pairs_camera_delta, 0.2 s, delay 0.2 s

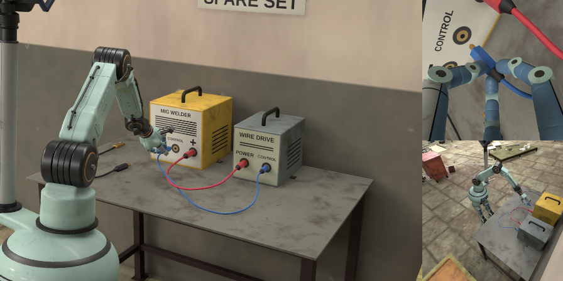R -195 39 2195, 34 47 81, -35 86 -36, 13, tips 0 -16 145, 14 5 146, -12 5 146. Camera 840, 2 -95 -32

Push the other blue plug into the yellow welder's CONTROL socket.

position x=+5 y=+8 z=+44 rotation rx=+1.8 ry=-0.5 rz=-1.1 grip=-13 thumb thumb_x=+0 thumb_y=+8 thumb_z=-4 index index_x=-14 index_y=-5 index_z=-8 middle middle_x=+13 middle_y=-6 middle_z=-7
